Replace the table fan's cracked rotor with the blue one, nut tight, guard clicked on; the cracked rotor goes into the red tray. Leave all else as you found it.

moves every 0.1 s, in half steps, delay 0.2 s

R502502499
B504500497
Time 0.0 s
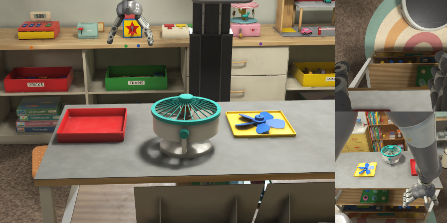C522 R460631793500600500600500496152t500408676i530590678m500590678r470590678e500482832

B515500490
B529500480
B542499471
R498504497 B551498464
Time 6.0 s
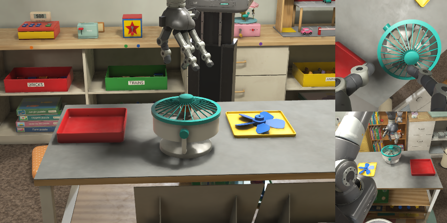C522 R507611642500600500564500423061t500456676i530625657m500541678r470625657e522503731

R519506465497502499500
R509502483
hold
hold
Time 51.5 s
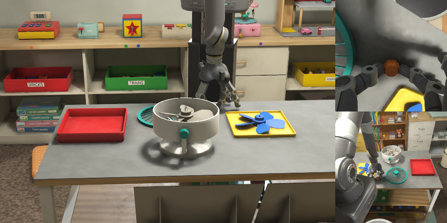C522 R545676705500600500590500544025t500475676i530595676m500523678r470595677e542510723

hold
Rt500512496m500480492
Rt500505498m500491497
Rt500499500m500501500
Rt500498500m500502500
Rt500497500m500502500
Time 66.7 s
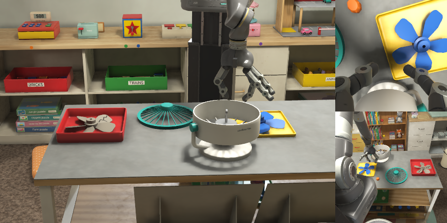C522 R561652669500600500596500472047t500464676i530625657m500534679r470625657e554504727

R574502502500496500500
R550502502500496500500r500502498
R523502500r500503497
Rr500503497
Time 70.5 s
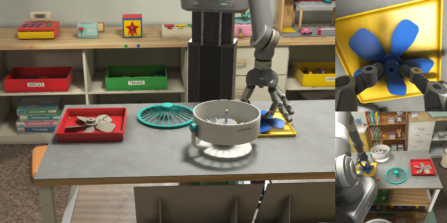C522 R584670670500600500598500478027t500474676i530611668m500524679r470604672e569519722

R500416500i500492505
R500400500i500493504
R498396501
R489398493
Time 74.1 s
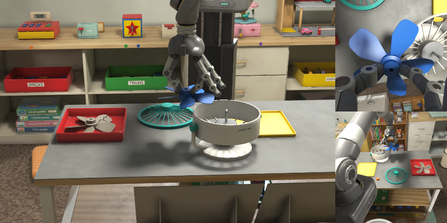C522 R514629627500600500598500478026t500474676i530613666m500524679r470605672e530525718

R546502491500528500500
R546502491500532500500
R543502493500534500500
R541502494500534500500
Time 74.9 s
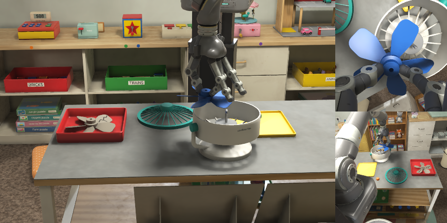C522 R531629624500600500578500438026t500474676i530614666m500524679r470605672e541527716

R543502493499534498500
R544500492500534500500
R544500492500528500500
R536502494500522500500
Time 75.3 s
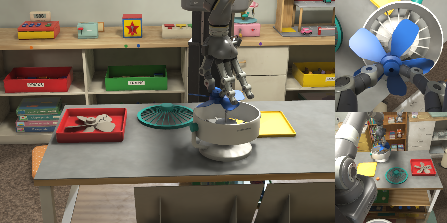C522 R539630623500600500561500421026t500474676i530614666m500524679r470605672e546528716

R521502497500512500500
hold
hold
hold
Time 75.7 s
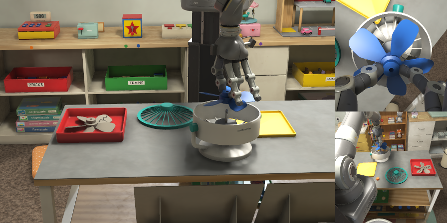C522 R547629622500600500547500412026t500474676i530614666m500524679r470605672e551531715

Ri500503498r500503498
hold
Ri500503498
R500502500500502500500i500503498r500503498
Ri500503498
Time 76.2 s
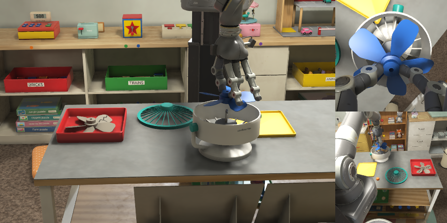C522 R547629621500600500547500412026t500474676i530616664m500524679r470605672e551531715

Ri500503498r500503498
Ri500503497r500503498
hold
hold
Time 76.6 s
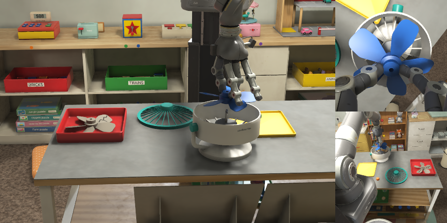C522 R547630621500600500546500411026t500474676i530619662m500524679r470606672e551531715

Ri500506495r500503498
hold
Rr500503498
Ri500501499r500503498
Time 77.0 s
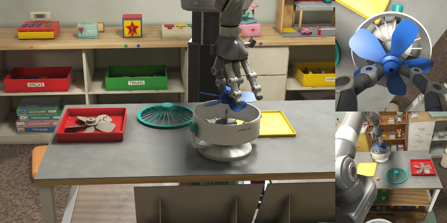C522 R547630621500600500546500411026t500474676i530623658m500524679r470607671e551531715

Ri500502498r500503498
Rr500503498
Rr500503498
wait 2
R501520502497500499500i500499501r500510492
R499538503493500500500
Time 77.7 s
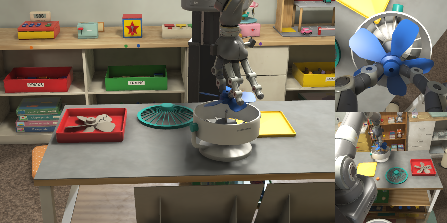C522 R547630621500600500546500411026t500474676i530628654m500524679r470612667e551531715

R499540503493500500500r500509492
R501530502495500499500r500507494
R501528502
R498526501
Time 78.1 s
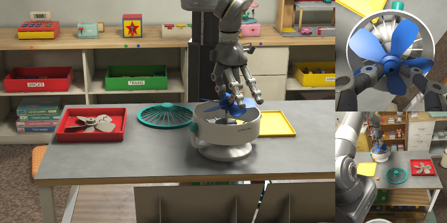C522 R547635622500600496547497412026t500474676i530627655m500524679r470621660e551530715

R498528501
R500526500
R500526500
R500526500
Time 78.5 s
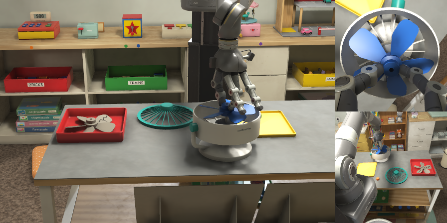C522 R547641622501600495546495412026t500475676i530627655m500524679r470625657e550532715

R499526503
R499522503
R501516502
hold
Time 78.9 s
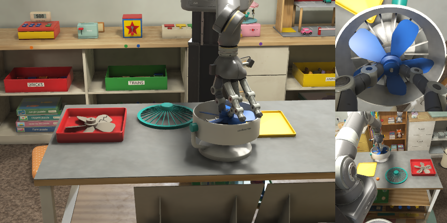C522 R547646621501600495546495412026t500474676i530627655m500524679r470625657e550536714

hold
Rt500510497m500482494r500501499
Rt500503499m500494498
Rt500499500m500501500r500501500
R500504500t500498500m500502500
Rt500496500m500503500
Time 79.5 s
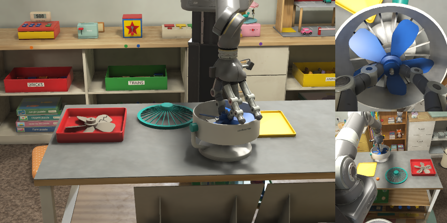C522 R547648622501600495546495412027t500474676i530627655m500525679r470624657e550537714

Rt500495500m500504500r500499502
Rt500490500i500499501m500509499r500499501
Rt500490500r500501500
Rt500494500i500499501m500504500
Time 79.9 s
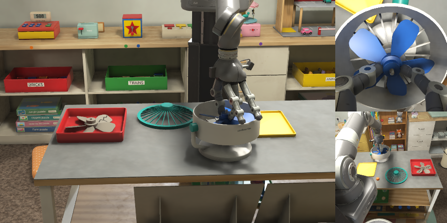C522 R547648622501600495546496412034t500471676i530627655m500528679r470624657e550537714

R500500500t500499500i500499501
R500498500i500499501m500499500
R500484500
R499468503
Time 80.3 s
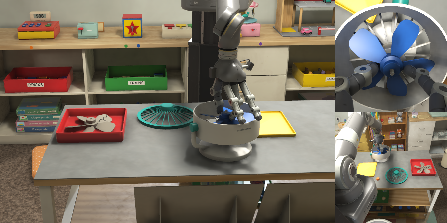C522 R547648622501600495546495412049t500463676i530626656m500535678r470625657e550537714

R494454517499502498500
R487452536499504498500
R478468560499510498500
R472490578498514497500e496410535
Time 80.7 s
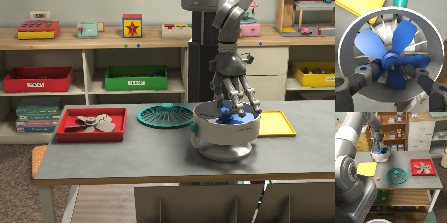C522 R546642623501600495546495411047t500464676i530625657m500534678r470625657e550530715

R472500578498514497500
R475502571499512498500
R479504555
R487502536502504499500
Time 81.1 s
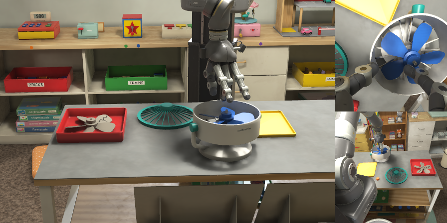C522 R541637638503600492538492408047t500464676i530625657m500534678r470625657e548511723

R494502517
hold
hold
hold
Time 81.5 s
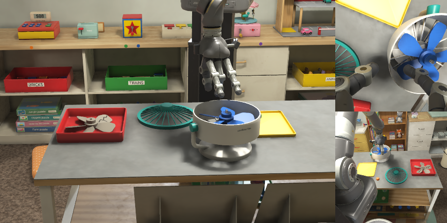C522 R538637647503600492534491406047t500464676i530625657m500534678r470625657e547505726

R500522500t500508500m500492500
R500542500t500504499i500499501m500494499r500499501
R500548500t500517495i500496503m500475492r500496503
R500544500t500505500i500499500m500495500r500499500
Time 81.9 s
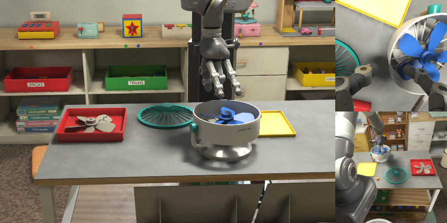C522 R538637646503600492534491406046t500464676i530625657m500534678r470625657e547506726

R500534500i500501499m500500502r500501499
R500524500t500502500i500502499m500497500r500502499
R500512500t500517494i500495504m500474489r500496504
Rt500502500i500499501m500496500r500499501
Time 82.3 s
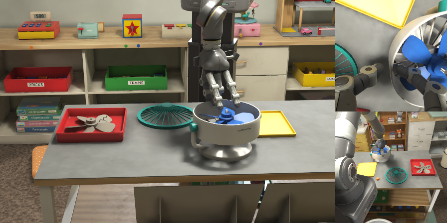C522 R538648647503600492534492406024t500474675i530623658m500521677r470623658e546512722

Rt500496502i500503497m500512504r500501499
Ri500505496m500517506r500504496
Rt500500502i500504496m500501503
Rm500497501
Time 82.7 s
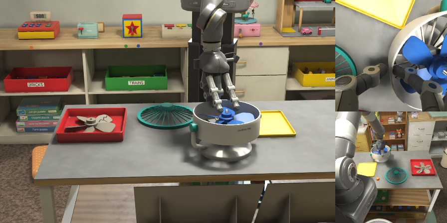C522 R538649647503600492534492406012t500479674i530621661m500515676r470621660e546512722

Rt500504500m500493499
Rt500505500m500493499
Rt500505500
Rt500504500m500495500
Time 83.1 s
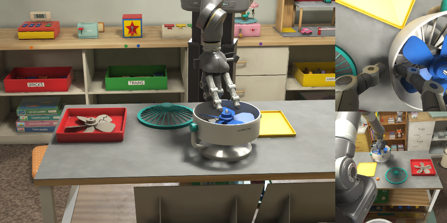C522 R538649647503600492534492406016t500479676i530624657m500518679r470621661e546512722

Rt500504500m500495500
Rt500504500m500495500
Rt500504500m500495500
Rt500504500m500500499
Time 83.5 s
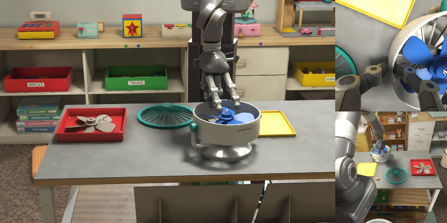C522 R538649647503600492534492406005t500484676i530625657m500512678r470621661e546512722

Rt500504500m500501499
R500500500t500508497i500497503m500484493r500502498
R499498498t500516491i500494505m500469484r500499501
R493498500500496500500t500523486i500493506m500460475r500495504
R485498502500494500500i500492506m500462476r500493505
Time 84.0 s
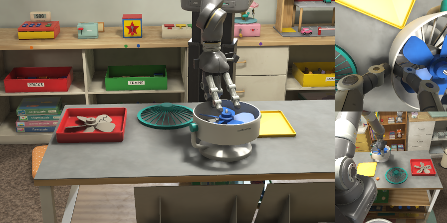C522 R538649647503600492534492406000t500488676i530624657m500511678r470621661e546512722

R473496502498490501500i500492506r500493505
R463496501498484501500t500522488i500492506r500492505
R452496501500480500500i500492505r500492505
R449496500500476500500i500492505r500492505
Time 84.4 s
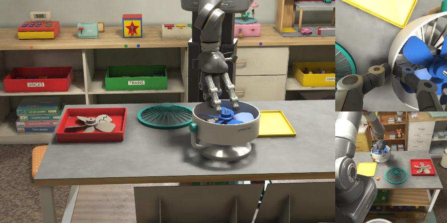C522 R536649647503600492538491408000t500489675i530615665m500508678r470613667e544512722

R443496499500476500500i500492505r500492505
R445496498500476500500i500492505
R444496496500476500500t500522488i500492504r500496502
R446496495500476500500
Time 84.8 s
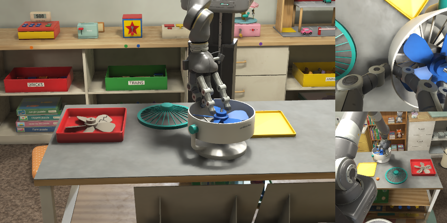C522 R527649646505600493553491416000t500489675i530605671m500508678r470603673e535514722

R443496495499476503500
R444498492499478503500i500494503r500498501
R443498490499478503500
R442498488499480503500
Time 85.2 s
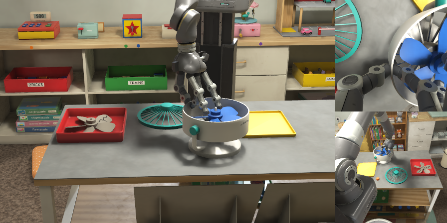C522 R518649645507600494569490428000t500489675i530601674m500509678r470599675e527516722

R442498488502480503500
R442498486502480503500
R441498484500482504500
R440500482499484505500
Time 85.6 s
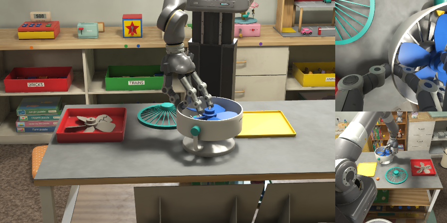C522 R509649643509599495582489444000t500490674i530599675m500510678r470598675e519521723

R442500481500482507500
R444500480500480507500
R444500477500482507500t500518490m500459474r500499500
R443500476500484507500t500519489
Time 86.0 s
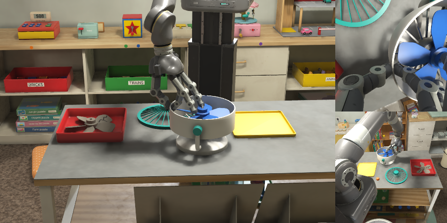C522 R502649640511599496590488457000t500491674i530599674m500511679r470598676e513528722

R449502477500488507500
R457502479500492507500r500498501
R462504483501496509500
R470504485500500507500
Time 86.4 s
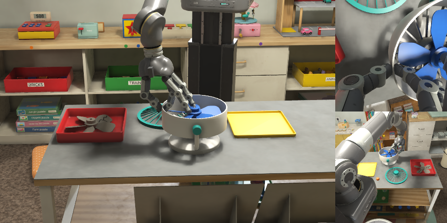C522 R493649635512599498597488477000t500492674i530599675m500511679r470596676e510537721

hold
R480504494
hold
hold
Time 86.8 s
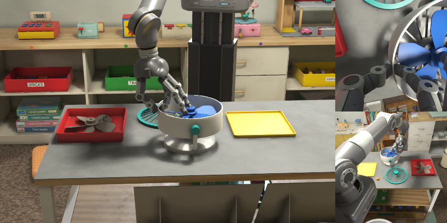C522 R490649633512599499598488484000t500492674i530599675m500511679r470595677e510543720

R491504496500506507500t500515492i500497501m500467482
R495502499t500505498i500499500m500488496
R499502498500506507500t500499500i500501500m500501500
R502500499t500498500i500500501m500502500
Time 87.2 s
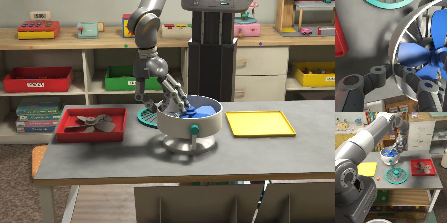C522 R490649634512599499598488483000t500492674i530599675m500511679r470595677e509542720

R503492498t500497499m500502499
R505482497t500496500m500503499
R503470498t500485501i500512493m500511499r500515492
R503460501t500473501i500516490m500518499r500518490
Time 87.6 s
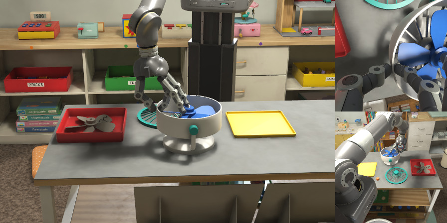C522 R489648634510599498598490482002t500489674i530598675m500514680r470595677e510539721

R511448514501498502500t500478501i500520486m500517499r500516490
R521440532501494502500t500487501i500514489r500514490
R537452550501492502500i500511491m500504500r500513490
R550474568501490502500t500499500i500507495r500510492
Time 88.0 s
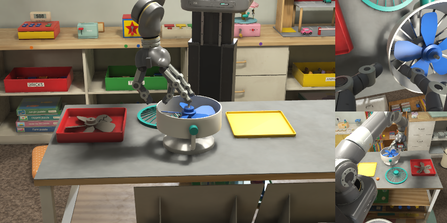C522 R491641634509600498598491481032t500472675i530610669m500527678r470609669e511531722

R557492575501486502500
R561498578501484502500
R563502581503482501500r500501499e528430535
R563502581503482501500
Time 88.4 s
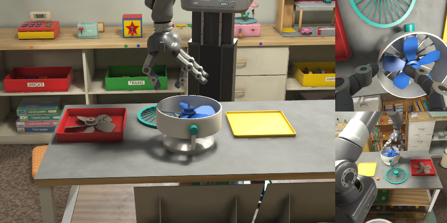C522 R501632648507600498599493490046t500464676i530625657m500534678r470623658e514509730

R563502581501482502500
R563502581501480502500
R561502582501480502500
R560504581502480503500
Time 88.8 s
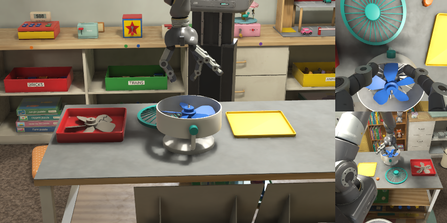C522 R515631666505600499600495504046t500464676i530624657m500534678r470624657e520495738

R562508580502480503500
R562512580501480502500
R559520579501482502500
R557530575501482502500
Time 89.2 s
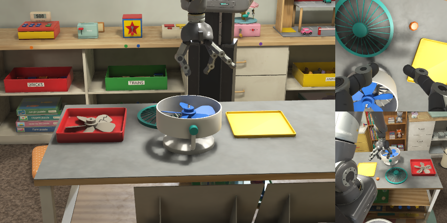C522 R529632684503600500598497520046t500464676i530624657m500534678r470624657e527486744

R552550567501482502500
R544570553501484502500
R527584533500486500500
R511588514500488500500
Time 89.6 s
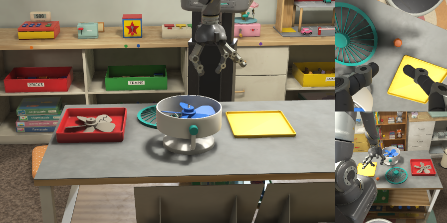C522 R541639701501600500594499534046t500464676i530624657m500534678r470624657e534483745

R502574503500492500500
R500554500498494501500
R498528501
R500510500
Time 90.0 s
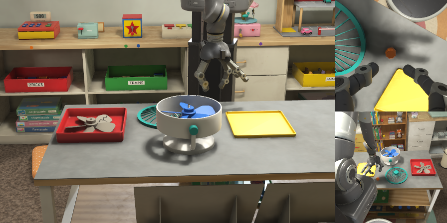C522 R545656705501600501591499542046t500464676i530624657m500534678r470624657e538494734

R500502500500500500500
hold
R500502500
R498516501
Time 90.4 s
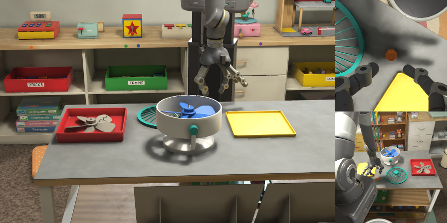C522 R545660705500600500590500543046t500464676i530624657m500534678r470624657e539497732

R498534501
R500550500
R500558500
R500554500
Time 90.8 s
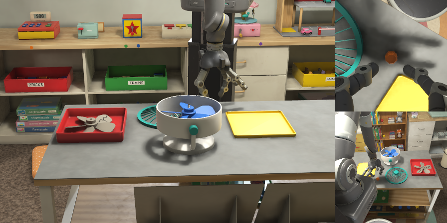C522 R545663706500600500590500543046t500464676i530624657m500534678r470624657e540500730

R498542501
R500530500
R501522502
R501514502
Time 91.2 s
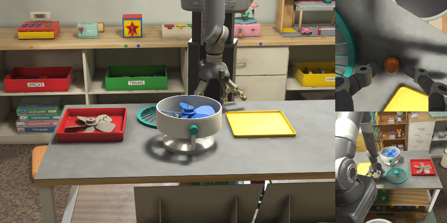C522 R545674705500600500590500543046t500464676i530624657m500534678r470624657e542509724

R500506500
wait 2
Rt500504500m500495500
hold
Rt500504500m500495500
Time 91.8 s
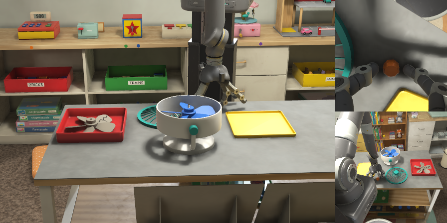C522 R545677706500600500590500543046t500464676i530624657m500534678r470624657e542512722

Rt500504500m500495500
Rt500504500m500495500
Rt500504501m500495500
Rt500504501m500495500
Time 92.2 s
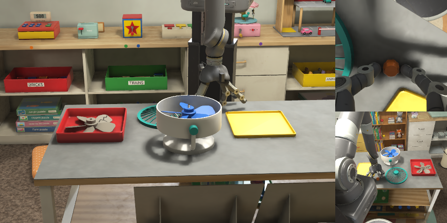C522 R545677706500600500590500543036t500468675i530624657m500528678r470624657e542512722

Rt500504500m500495500
Rt500501499m500498499
Rt500504498i500498502m500494497r500498502
Rt500507498i500494505m500489496r500493506
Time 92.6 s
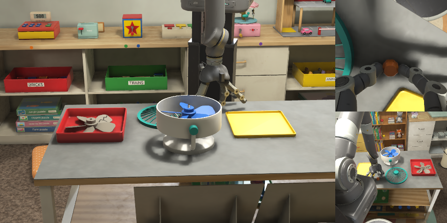C522 R545677706500600500590500543028t500472676i530624657m500523679r470624657e542512722

Rt500508498i500492506m500488496r500493506
R500498500i500492506m500489497r500492506
R500490500i500492506r500492506
R500478500i500492505r500492506
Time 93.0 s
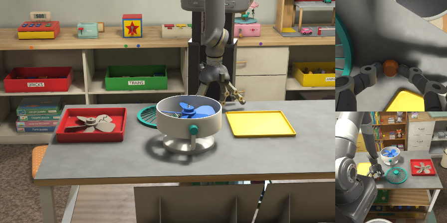C522 R545677706500600500590500543026t500473676i530617663m500522677r470618662e542512722

R500464500i500492505r500492505
R500446500i500492505r500492505
R500422500500498500500i500492505r500492505e489424548
R500406500i500492505r500492504e486414562
